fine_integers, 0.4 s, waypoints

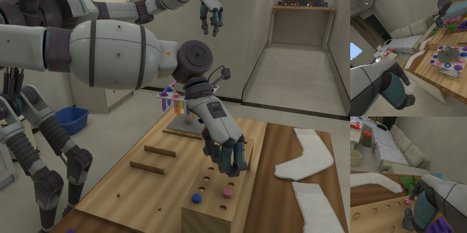R 963 -247 176, 1 -2 -100, 77 -64 2, 16, tips 24 32 133, 25 84 136, 9 54 92. L 671 483 347, 1 0 -100, -91 42 -1, 17, tips 22 -32 153, 23 -85 155, 9 -54 93. Base. Camera 1095 -751 571, -39 80 -45, 90 44 -1
96276,-24688,17605,28219,13289,65,1625,2408,3233,13343,2538,8400,13561,881,5397,9245,67149,48276,34669,-16862,26430,-49,1744,2157,-3176,15325,2274,-8499,15529,885,-5421,9252,0,0,0

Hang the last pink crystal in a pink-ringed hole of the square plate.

99006,-27953,13185,28274,12972,196,1629,2416,3166,13341,2529,8388,13559,882,5408,9210,67195,48283,34645,-16867,26443,-53,1675,2172,-3186,15326,2270,-8487,15525,882,-5428,9269,8,3,-1
